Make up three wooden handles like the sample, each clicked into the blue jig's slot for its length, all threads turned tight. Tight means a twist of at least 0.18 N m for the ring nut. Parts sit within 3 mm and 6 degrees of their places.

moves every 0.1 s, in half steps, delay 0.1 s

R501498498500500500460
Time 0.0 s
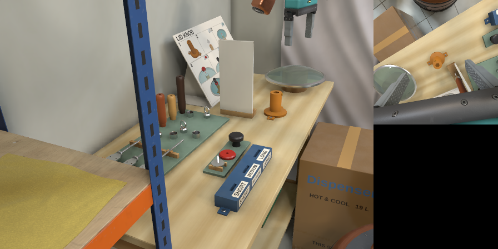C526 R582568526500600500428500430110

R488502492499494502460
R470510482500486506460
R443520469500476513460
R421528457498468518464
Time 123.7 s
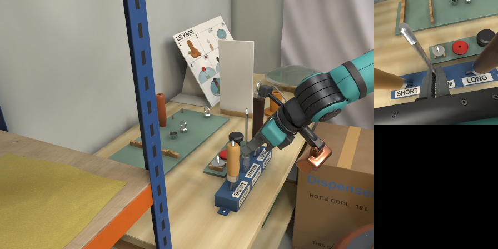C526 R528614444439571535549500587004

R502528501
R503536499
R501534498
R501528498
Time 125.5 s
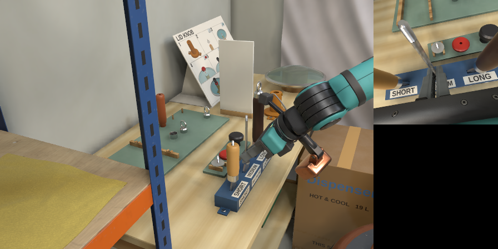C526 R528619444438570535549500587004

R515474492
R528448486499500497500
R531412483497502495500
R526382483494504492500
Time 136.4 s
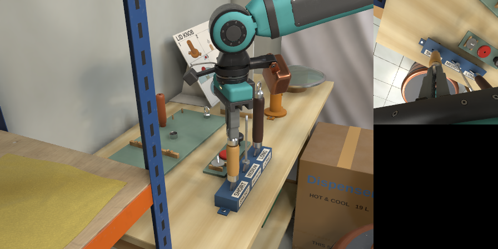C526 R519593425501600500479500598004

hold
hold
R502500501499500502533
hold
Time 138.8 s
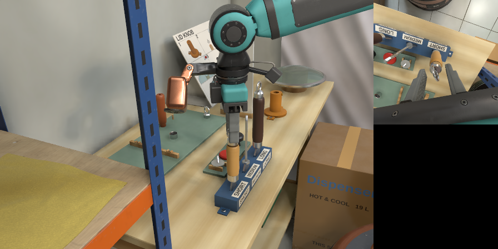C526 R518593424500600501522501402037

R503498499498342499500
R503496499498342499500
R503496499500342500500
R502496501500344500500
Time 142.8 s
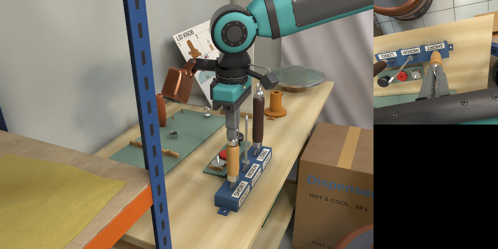C526 R519593424500600500438500422004

R500496500500658500500
R500496500500658500500
R500496500500658500500
R500496500500658500500
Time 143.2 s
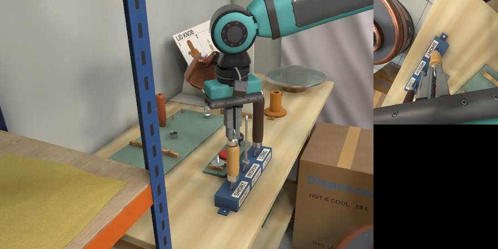C526 R519593424500600500400500494004

R502496501500658500500
R502496501500656500500
R502496501500656500500
R502496501500658500500
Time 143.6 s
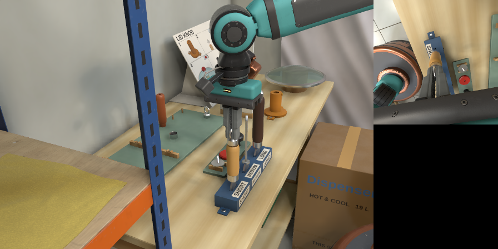C526 R519593424500600500428500570004

R502496501500632500500
R502496501500588500500
hold
hold
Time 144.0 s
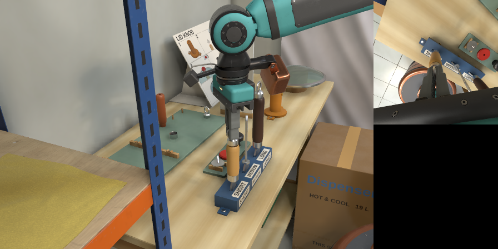C526 R518593425500600500478500597004

R502496501500506500500
hold
hold
hold
R503496499500500500533
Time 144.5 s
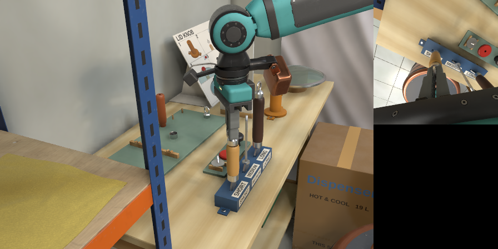C526 R518593424500600500480500598004

hold
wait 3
R502496501
hold
hold
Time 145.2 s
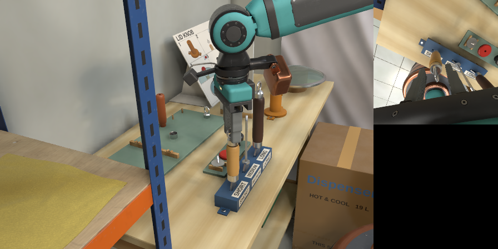C526 R518593424500600500480500598037

R502498501499476502500
R503498499499432502500
R504498499500388500500
R504496499500358500500
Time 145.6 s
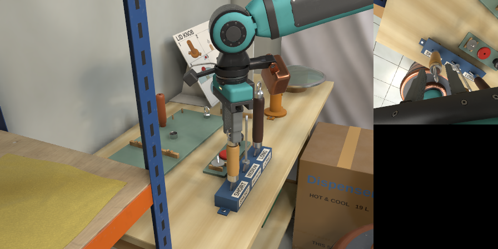C526 R518593424500600500464500593037

R502496501500348500500
R502496501500344500500
R502498501499342502500
R503498499499342502500
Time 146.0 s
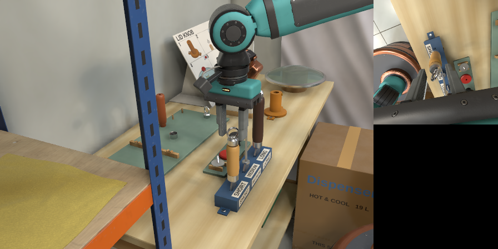C526 R518593425501600500408501539037

R503498499499342502500
R503498499499342502500
R502498501501342503500
R504498501499342502500
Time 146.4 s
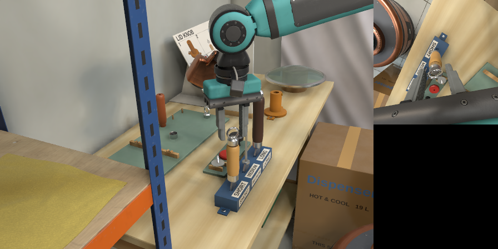C526 R518593424500600500409500458037

R504498501500344500500
R504496501500344500500
R502498501500344500500
R503496499499342502500
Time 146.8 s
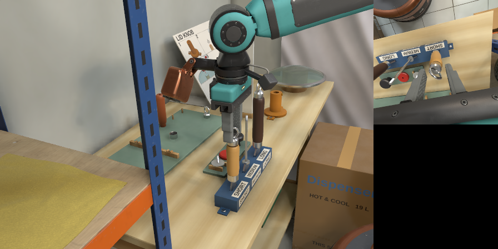C526 R518593425501600500470500405037

R503498499499342502500
R503498499500342500500
R502498501500342500500
R502498501500342500500
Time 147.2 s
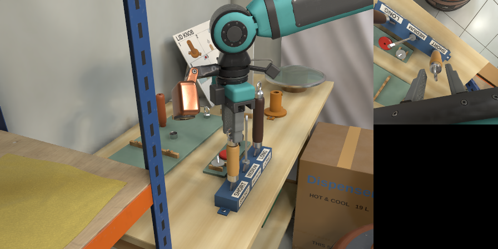C526 R519593424500600500542500409037

R502496501498342499500
R502496501500344500500
R502496501500344500500
R503498499500344500500
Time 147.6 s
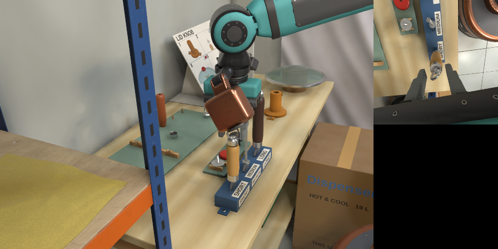C526 R518593425500600500598500480037

R503498499501342498500
R503498499501342498500
R502498501500342500500
R502498501500342500500
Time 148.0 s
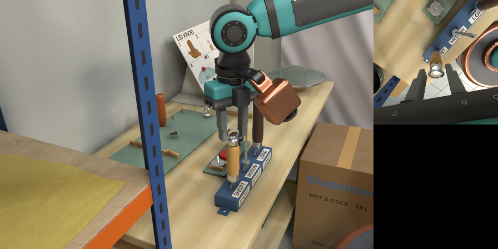C526 R518593424500600500586500550037

R502498501500368500500
R503498499500412500500
hold
hold
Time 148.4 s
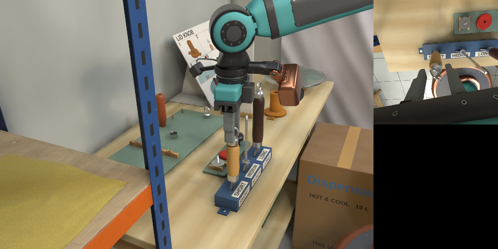C526 R518593424500600499527500596037

R504496501502496501463
hold
hold
R503498499500500500500
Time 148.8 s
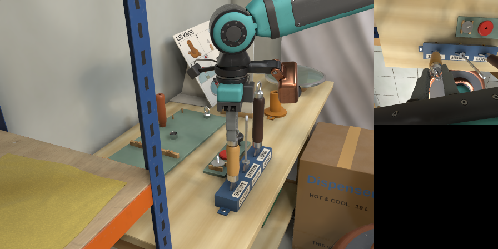C526 R518593425500600500524500597004

hold
hold
R502498501500524500500
R502498501500568500500
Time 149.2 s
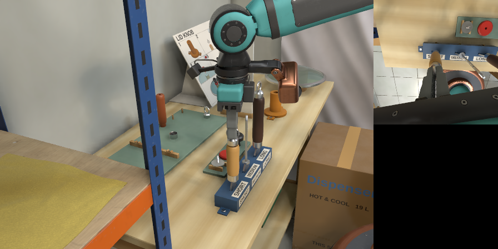C526 R518593425500600500524500597004

R502498501500612500500
R503498499500640500500
R503498499500652500500
R503498499500656500500
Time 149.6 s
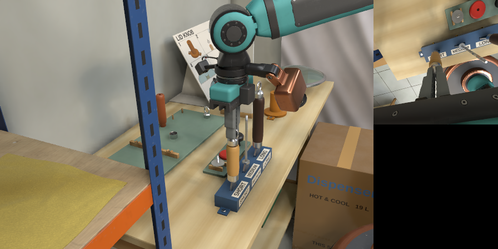C526 R519593425500600500564500577004

R503498499499658502500
R503498499499658502500
R503498499499658502500
R501498498499658502500
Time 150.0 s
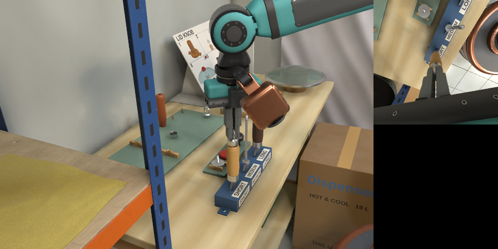C526 R519593425500600500600500495004

R501498498499658502500
R500498500499658502500
R500498500499658502500
R500498500500658500500
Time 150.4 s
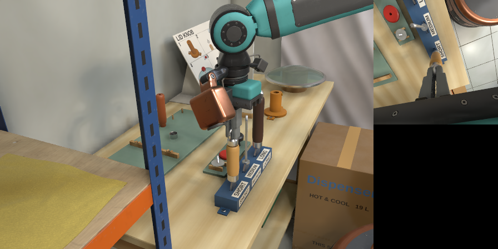C526 R519593425500600500563500422004

R500498500500658500500
R500498500500658500500
R500498500502658501500
R500496500502656501500
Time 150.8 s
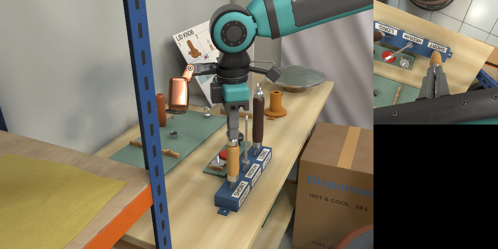C526 R519593425500600500495500400004

R500496500502656501500
R500496500500658500500
R500496500500658500500
R500496500500658500500
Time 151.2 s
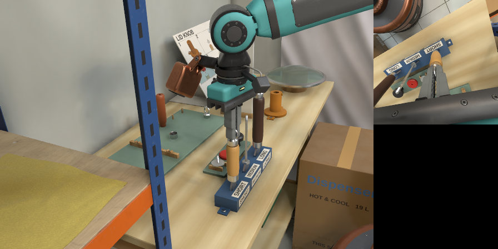C526 R519593424500600500417500445004

R500496500500658500500
R500496500500658500500
R502496501500658500500
R502496501500658500500
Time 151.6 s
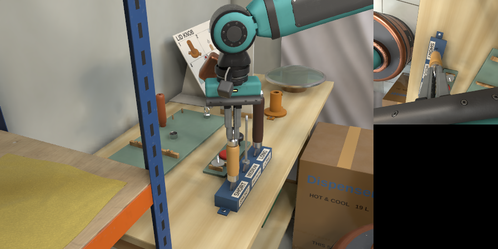C526 R519593424500600500403500525004

R502496501500658500500
R502496501500658500500
R502496501500632500500
R502496501500588500500
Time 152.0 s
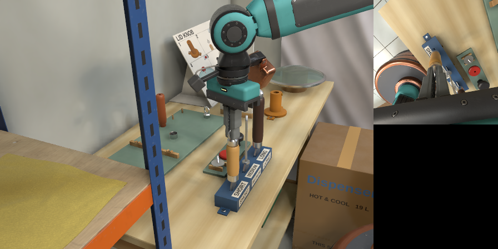C526 R519593424500600500454500589004

hold
hold
hold
hold
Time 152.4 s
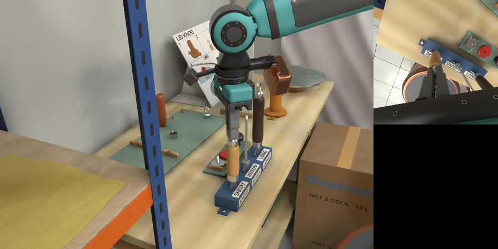C526 R518593425500600500480500598004

hold
R502496501500500500533
hold
hold
hold
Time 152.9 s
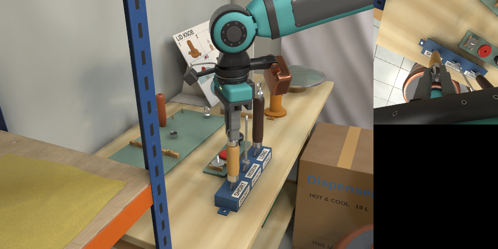C526 R518593425500600500480500598037

R503498499
hold
R503498499500476500500
R503498499500432500500
R502498501500388500500
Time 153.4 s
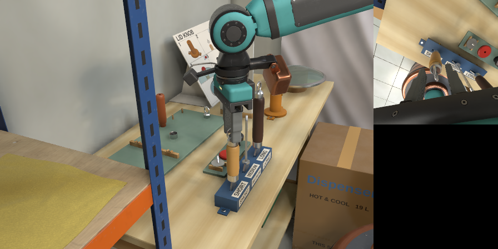C526 R518593424500600500470500596037

R502498501500358500500
R502498501500348500500
R503498499499344502500
R503496499499342502500
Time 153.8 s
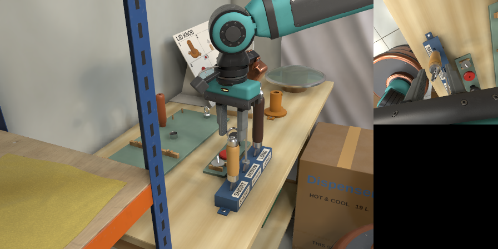C526 R518593425501600500413501549037

R504496499499342502500
R504496501499342502500
R504498501500342500500
R502498501500342500500
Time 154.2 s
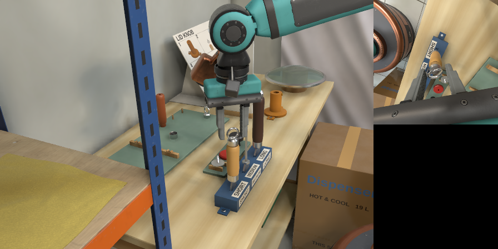C526 R518593425500600500405500468037

R503498499499342502500
R503498499499344502500
R503498499499344502500
R502498501499344502500
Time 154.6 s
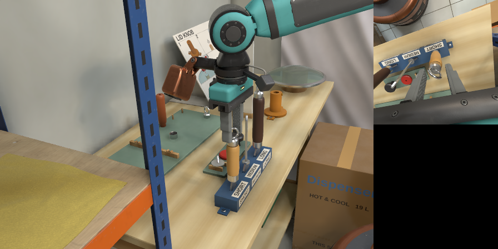C526 R518593424500600500451500413037

R502498501500342500500
R502496501500342500500
R502496501500342500500
R502496501500342500500
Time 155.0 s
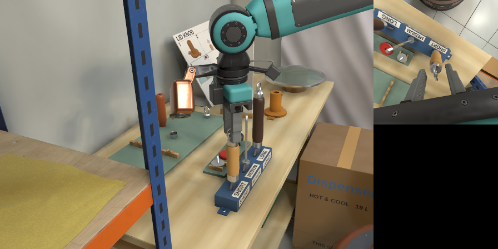C526 R518593424500600500542500409037

R504498501498342499500
R504498499498342499500
R503498499498344499500
R503498499500344500500
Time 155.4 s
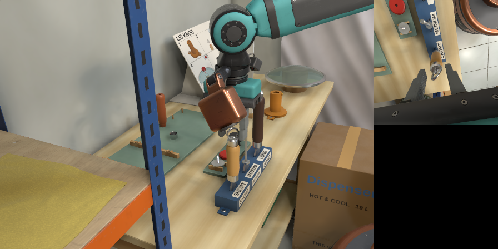C526 R519593424500600500595500470037

R502498501500344500500
R502498501500342500500
R502498501500342500500
R502498501500342500500
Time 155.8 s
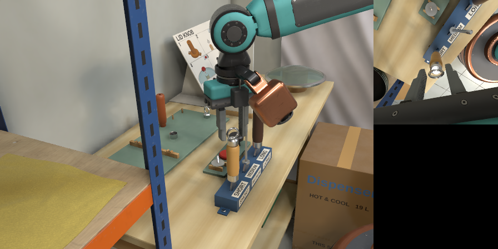C526 R518593425500600500586500550037

R503496499500342500500
R503496499500368500500
R503496499500412500500
hold
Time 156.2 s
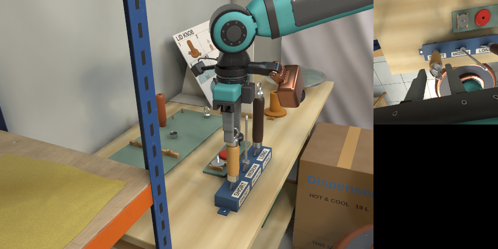C526 R518593424500600499530501595037

hold
R502498501502496501463
hold
hold
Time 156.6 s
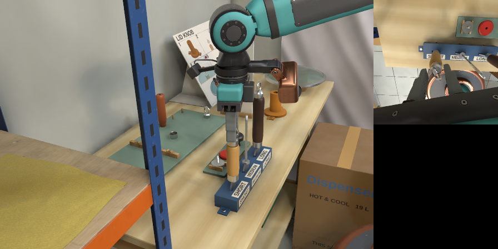C526 R518593424500600500523500597011

R503498499500500500500
R503498499
hold
R503498499500524500500
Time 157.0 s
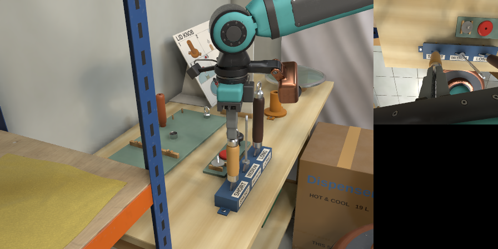C526 R518593425500600500524500597004

R503498499500568500500
R503498499500612500500
R503498499500640500500
R503498499500652500500
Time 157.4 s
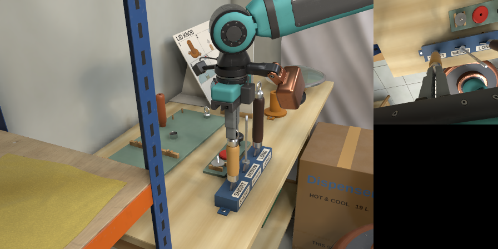C526 R518593425500600500564500577004

R503498499500656500500
R503498499499658502500
R503498499499658502500
R501498498499658502500
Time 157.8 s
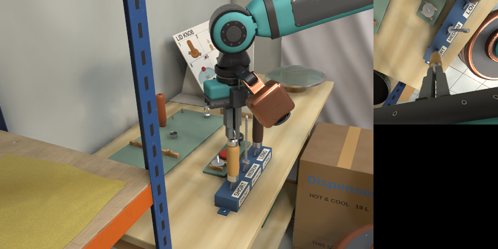C526 R519593425500600500599500516004

R501498498499658502500
R501498498499658502500
R501498498499658502500
R501498498500658500500
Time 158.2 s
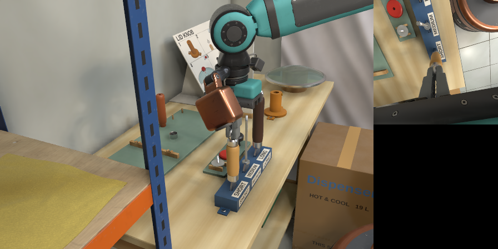C526 R519593425500600500571500430004

R501498498500658500500
R501498498500658500500
R500498500500658500500
R498498499500658500500
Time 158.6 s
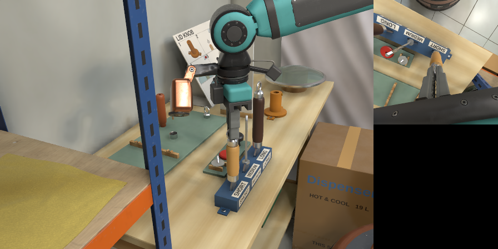C526 R519593425500600500506500400004

R500498500500658500500
R500496500502658501500
R500496500500658500500
R500496500500658500500
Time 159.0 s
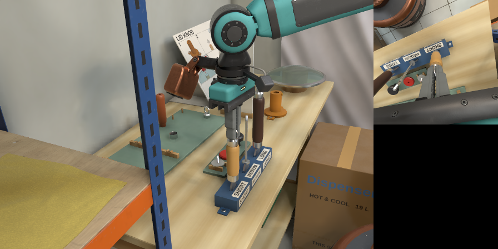C526 R519593424500600500430500429004

R500496500500658500500
R500496500500658500500
R500496500500658500500
R502496501500658500500
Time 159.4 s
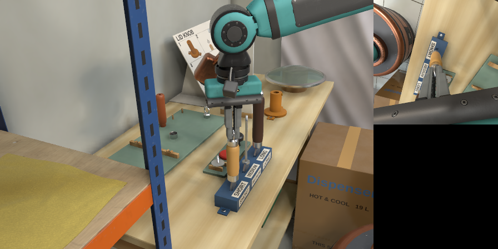C526 R519593424500600500401500515004

R502496501500658500500
R502496501500658500500
R502496501500658500500
R502496501500632500500
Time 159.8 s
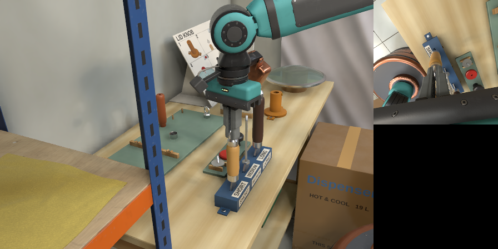C526 R518593424500600500445500583004

R502496501500588500500
hold
hold
hold
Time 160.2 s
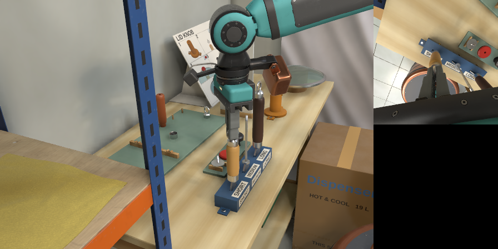C526 R518593424500600500480500598004

hold
hold
R502496501500500500534
hold
hold
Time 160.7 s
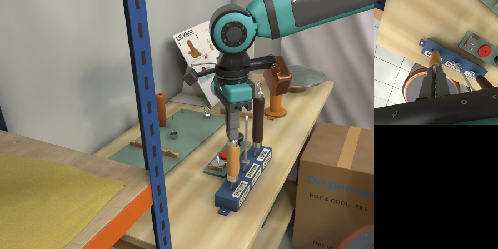C526 R518593424500600500480500598017

hold
hold
hold
R504498499500478500500
R504498499500436500500
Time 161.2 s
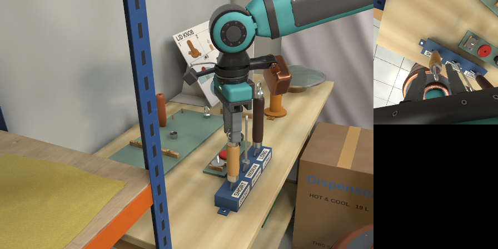C526 R518593425500600500480500598038

R503498499500396500500
R502498501500370500500
R502498501500360500500
R502498501500356500500
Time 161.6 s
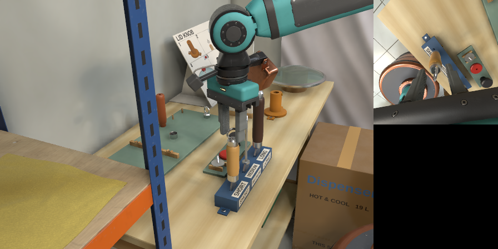C526 R518593425500600500435500576038

R503496499499354502500
R503496499499354502500
R503496499499354502500
R504498501500354500500
